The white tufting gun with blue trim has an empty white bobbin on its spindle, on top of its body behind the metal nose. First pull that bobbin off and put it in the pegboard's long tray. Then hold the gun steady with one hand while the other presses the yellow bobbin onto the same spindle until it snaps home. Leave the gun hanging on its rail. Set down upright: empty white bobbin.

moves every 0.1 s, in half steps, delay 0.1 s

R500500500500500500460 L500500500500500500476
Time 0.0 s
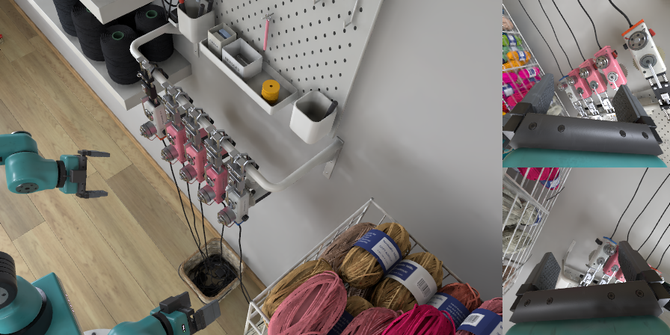C558 R488767323569544558430563535094 L418766408581548533505438579094

R501498504507496496460 L506498497503502492500
R504494510518492490460 L516496493504504479500
R507488518530486485466 L531492486507508465500
R510480530541478479500 L547488476510512453500
R517474534531474469500 L552488470510520459500
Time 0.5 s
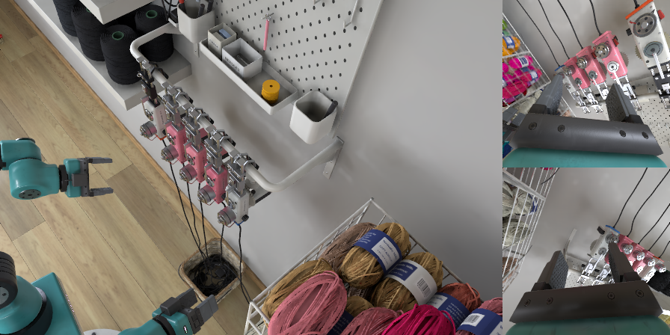C558 R490763328564518574434563542052 L426764404593521529492434575070

R524470533506470455500 L551490469514526475500
R531468531482470445500 L548492469521532490500
R534470528469474441500 L541494473524534501500
R537470528463476438500 L538496476525534506500
R538470530462476436500 L540498477527534507500
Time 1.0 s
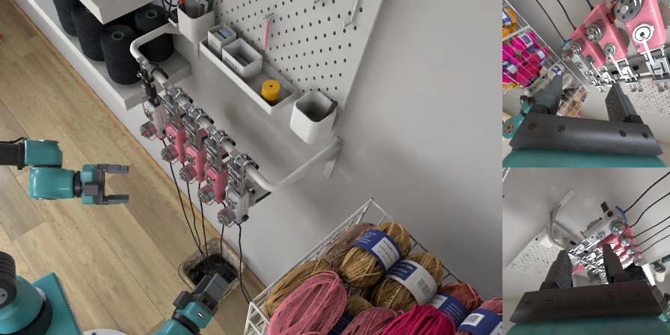C558 R498755335550506587466593513049 L437762397599513505507422562070

R538470530463478435500 L538498479528534509500
R538472533462480433500 L537498480530532510500
R540472537463484435500 L535500482531528511500
R542472545463486432500 L537500483530526513500
R545472554468490431500 L537500483530524513500
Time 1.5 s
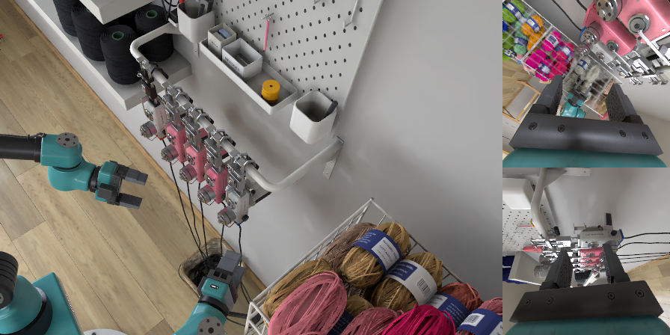C558 R509748345538511592529593477049 L448761392595524481529410533070

R548468565470492428500 L535500485531524514500
R554468577475490429500 L535500485532520516500
R556468588479486428500 L535500487535516516500
R552474595485478428500 L537500486535516516500
R541480598490468431500 L535498487537514514500
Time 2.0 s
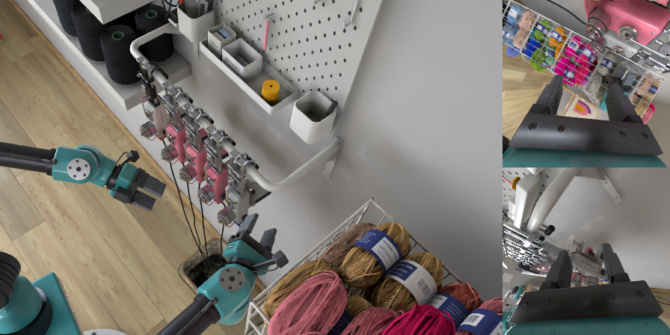C558 R525739370530506595587540470049 L459761387585547475547412493070

R522488591495460438500 L538498487538510516500
R503500582497454446500 L538498487541508516500
R491506562499458459500 L538498487542504514500
R487510541499470473500 L537498489545502511500
R489504520500484486500 L538496487547500510500
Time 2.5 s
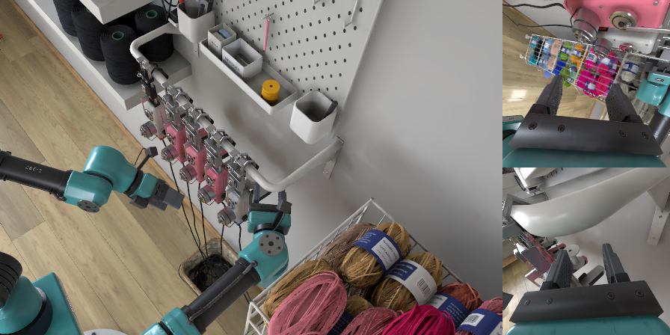C558 R525739387499504600600502501049 L468761383576564491556427461070

L541496490548498509500
L541494490549496504500
L540494492551496500500
L541494490554494497500
L542494492557492494500
